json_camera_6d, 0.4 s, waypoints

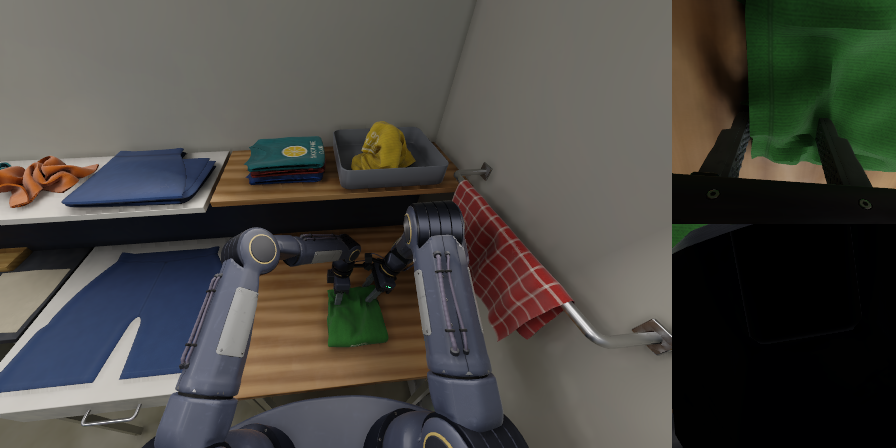R 114 244 868, -46 73 51, -9 -61 79, 51. L 4 251 862, -12 80 59, 8 60 -79, 51. Base. Head -5 43. Camera 1553, 0 -72 -69
{"right": {"position": [0.114, 0.244, 0.868], "rotation": [-0.883, -0.320, -0.343, -0.086, -0.608, 0.789], "gripper": 0.051}, "left": {"position": [0.004, 0.251, 0.862], "rotation": [0.989, 0.049, 0.139, 0.082, 0.601, -0.795], "gripper": 0.051}, "base": [0.000, 0.000, 0.000], "head": [-0.082, 0.758]}

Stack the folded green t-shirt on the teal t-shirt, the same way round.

{"right": {"position": [0.113, 0.249, 0.866], "rotation": [-0.883, -0.320, -0.344, -0.085, -0.611, 0.787], "gripper": 0.039}, "left": {"position": [0.004, 0.256, 0.860], "rotation": [0.988, 0.055, 0.143, 0.082, 0.602, -0.795], "gripper": 0.040}, "base": [0.000, 0.000, 0.000], "head": [-0.080, 0.759]}
